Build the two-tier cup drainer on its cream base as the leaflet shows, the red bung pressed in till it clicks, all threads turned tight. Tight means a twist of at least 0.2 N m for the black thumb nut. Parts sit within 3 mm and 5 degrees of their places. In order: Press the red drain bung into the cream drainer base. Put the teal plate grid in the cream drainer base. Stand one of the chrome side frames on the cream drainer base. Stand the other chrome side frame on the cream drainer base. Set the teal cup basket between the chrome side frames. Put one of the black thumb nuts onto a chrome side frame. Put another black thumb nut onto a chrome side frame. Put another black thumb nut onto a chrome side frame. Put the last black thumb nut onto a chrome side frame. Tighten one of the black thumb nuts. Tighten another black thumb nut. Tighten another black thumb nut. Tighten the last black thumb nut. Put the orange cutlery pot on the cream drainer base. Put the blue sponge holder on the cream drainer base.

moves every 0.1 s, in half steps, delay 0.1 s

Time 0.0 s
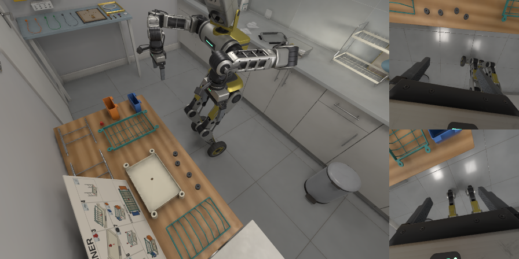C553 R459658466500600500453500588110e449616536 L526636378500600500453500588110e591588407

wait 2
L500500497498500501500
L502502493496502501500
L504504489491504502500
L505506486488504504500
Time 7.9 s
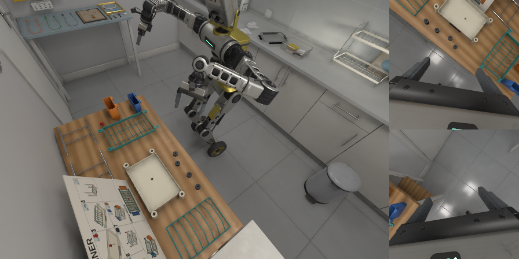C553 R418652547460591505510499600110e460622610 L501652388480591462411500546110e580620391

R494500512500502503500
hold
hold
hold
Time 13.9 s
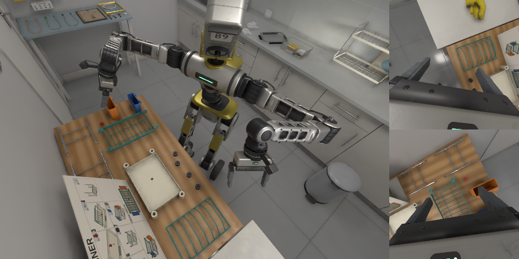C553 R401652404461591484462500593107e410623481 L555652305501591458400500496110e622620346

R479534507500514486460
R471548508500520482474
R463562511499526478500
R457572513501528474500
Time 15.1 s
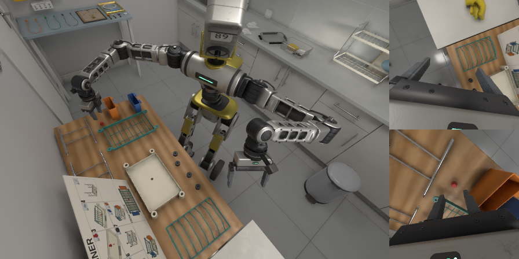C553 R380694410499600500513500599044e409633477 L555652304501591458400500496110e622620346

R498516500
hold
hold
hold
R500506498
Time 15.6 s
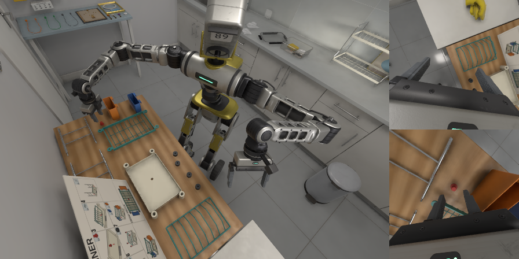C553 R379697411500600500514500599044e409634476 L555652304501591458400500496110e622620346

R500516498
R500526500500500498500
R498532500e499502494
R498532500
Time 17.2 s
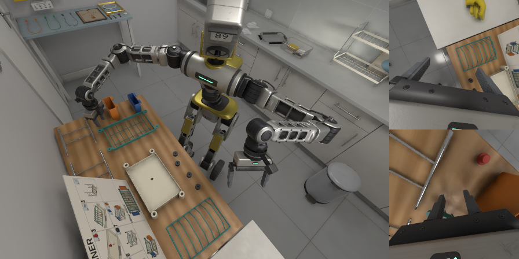C553 R379707410500600500514500599044e409636474 L555652304501591458400500496110e622620346

R500454500
R500470500
R500486500
hold
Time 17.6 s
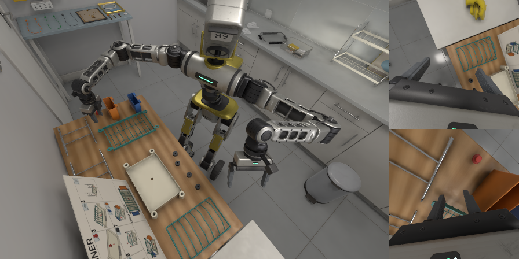C553 R379697410500600500514500599044e409634475 L555652304501591458400500496110e622620346

hold
R500500500
hold
R493498507
R486496516
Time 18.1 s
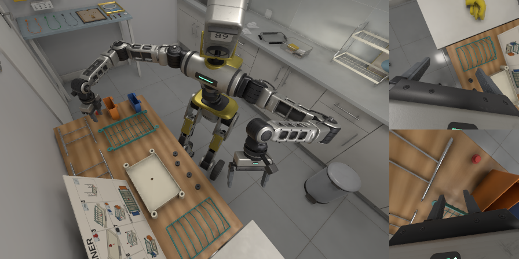C553 R379697410500600500514500599044e409633475 L555652304501591458400500496110e622620346

R475494529498500500500
R470492536
R474492531
R482494520
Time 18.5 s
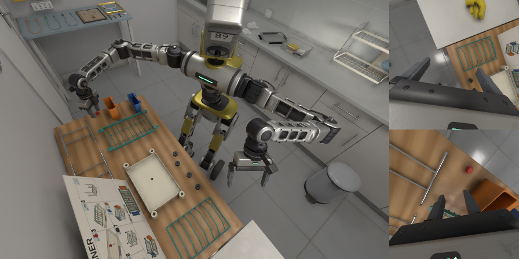C553 R374695417500600499514501599044e410633479 L555652305501591458400500496110e622620346

R489498511
hold
hold
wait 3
R502500498
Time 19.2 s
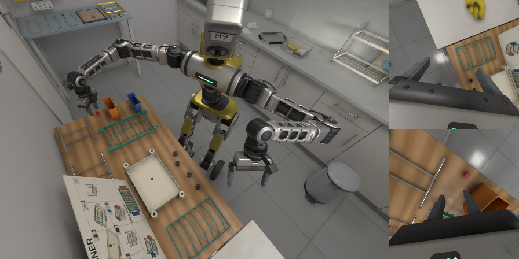C553 R372695419500600499514501599044e410633480 L555652304501591458400500496110e622620346

hold
hold
hold
R498500502500498500500
R497502506500496500500
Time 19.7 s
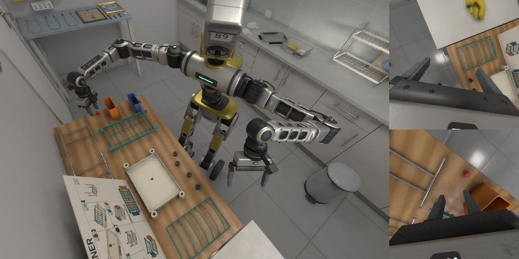C553 R372695419500600499514501599044e410633480 L555652304501591458400500496110e622620346

R492504517500490500500
R489504524502484500500
R486504530502480500500
R484506536500478502500
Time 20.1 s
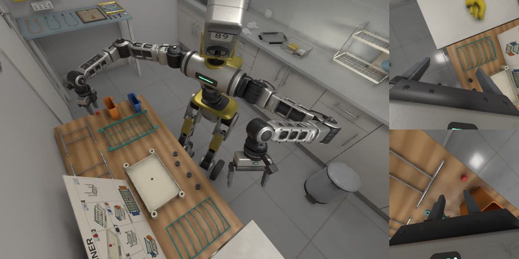C553 R370695422500600500506500600044e410633482 L555652305501591458400500496110e622620346

R484506534500480502500
R487506528500482500500
R490504517500488500500
R495502509500494500500
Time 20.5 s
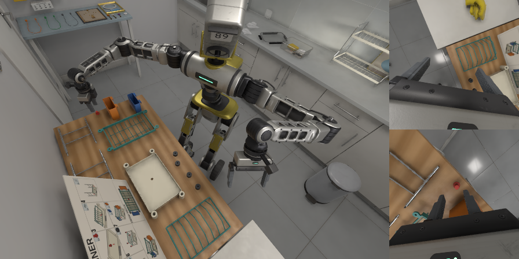C553 R367697429500600500491500600044e411633485 L555652305501591458400500496110e622620346

R498500504
hold
hold
hold
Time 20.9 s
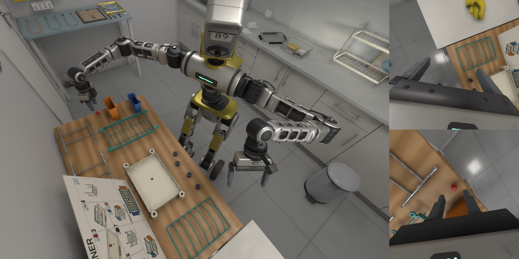C553 R367697430500600500488500599044e411633486 L555652304501591458400500496110e622620346

R500508500
R500518500500498500500
R500528500
R500532500
R500532500
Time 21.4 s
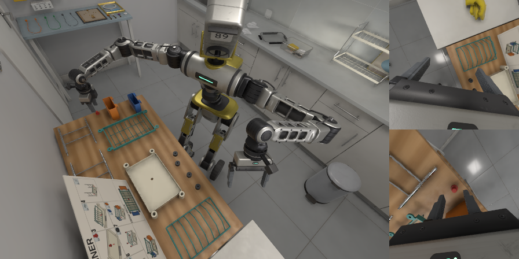C553 R367700430500600500487500599044e411634486 L555652304501591458400500496110e622620346

R500530500
R500526500
R500522500
R500516500
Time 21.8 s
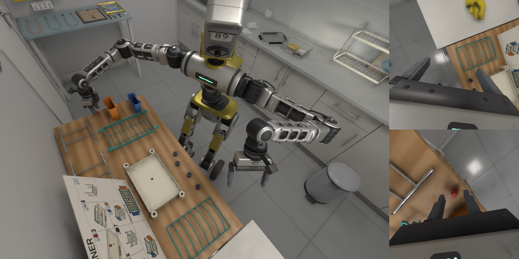C553 R367708430500600500487500599044e411635484 L555652304501591458400500496110e622620346

R500508500
R500504500
hold
hold
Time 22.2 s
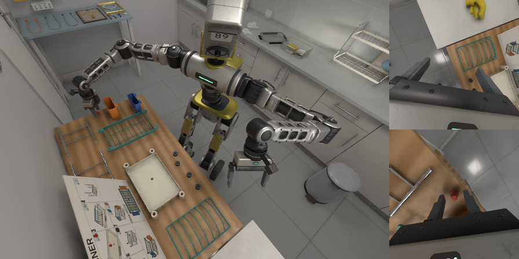C553 R367709430500600500487500599044e411636484 L555652304501591458400500496110e622620346

hold
R500500500500500500460
R500500500500500500460
R500500500500500500462
hold
